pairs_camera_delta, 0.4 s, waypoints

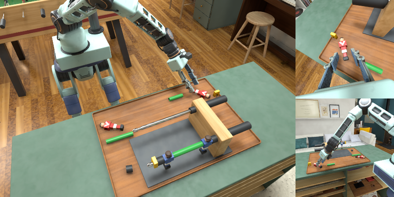R 229 -70 1035, 55 74 39, -48 66 -58, 50. Base. Camera 1592, -2 -66 -75

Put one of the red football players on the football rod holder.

position x=+21 y=+23 z=+13 rotation rx=-0.2 ry=+0.6 rz=+0.1 | base forward=+0 left=+0 turn_left=+0.0
